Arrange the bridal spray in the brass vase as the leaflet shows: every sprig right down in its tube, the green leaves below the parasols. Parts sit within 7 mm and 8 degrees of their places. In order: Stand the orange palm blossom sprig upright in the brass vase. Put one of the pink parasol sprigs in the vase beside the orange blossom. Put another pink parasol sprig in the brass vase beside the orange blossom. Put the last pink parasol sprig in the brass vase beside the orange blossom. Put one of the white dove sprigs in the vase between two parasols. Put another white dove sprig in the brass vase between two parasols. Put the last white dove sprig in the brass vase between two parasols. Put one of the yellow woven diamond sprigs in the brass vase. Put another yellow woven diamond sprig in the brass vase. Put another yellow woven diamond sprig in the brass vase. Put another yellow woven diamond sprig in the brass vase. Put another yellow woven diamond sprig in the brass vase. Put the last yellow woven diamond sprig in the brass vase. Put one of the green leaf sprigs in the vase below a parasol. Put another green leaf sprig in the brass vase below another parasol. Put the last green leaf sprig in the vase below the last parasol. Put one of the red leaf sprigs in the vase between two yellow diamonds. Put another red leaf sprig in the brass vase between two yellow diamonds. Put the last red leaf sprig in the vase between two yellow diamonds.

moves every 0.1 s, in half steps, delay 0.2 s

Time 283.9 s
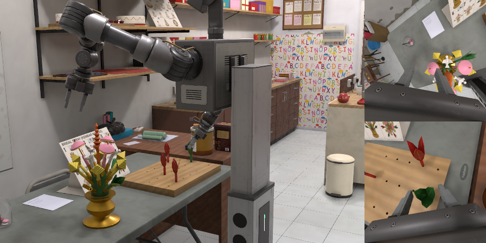C511 R508657877441580501503501600064e575551845 L386568696467594502590531531051e409480639

R500498500500500500460
R500498500500500500490
R500500500500500500490
R500500500500500500490
hold
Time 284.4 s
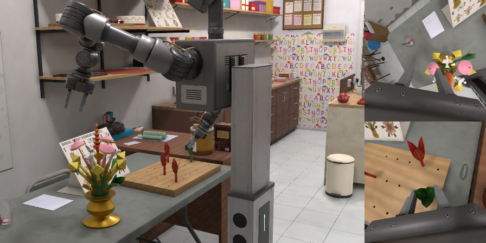C511 R508657877441580501503501600042e575550845 L386568696467594502590531531051e409480639

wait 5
R501500502
hold
hold
hold
R502484499
